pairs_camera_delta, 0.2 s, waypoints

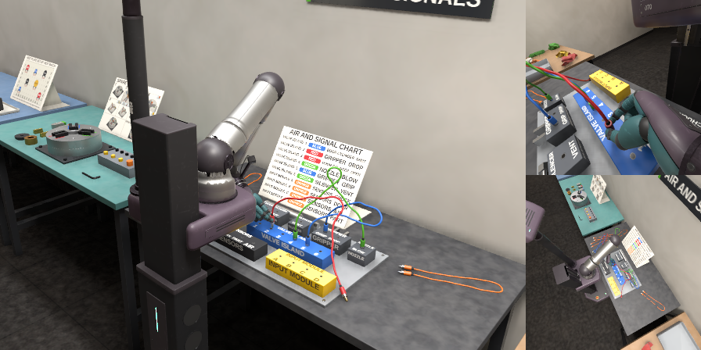R 25 144 1743, 76 63 17, -11 39 -91, 1, tips 13 36 124, 16 59 126, 7 45 63, -10 43 56, -22 42 51. Base. Camera 1726, 2 -92 -40

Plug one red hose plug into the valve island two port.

position x=-1 y=-1 z=+0 grip=-1 thumb thumb_x=+5 thumb_y=+26 thumb_z=-10 index index_x=+5 index_y=-28 index_z=-14 middle middle_x=+0 middle_y=+0 middle_z=+1 ring ring_x=+0 ring_y=+0 ring_z=+0 little little_x=+0 little_y=+0 little_z=+0 | base forward=+0 left=+0 turn_left=+0.0
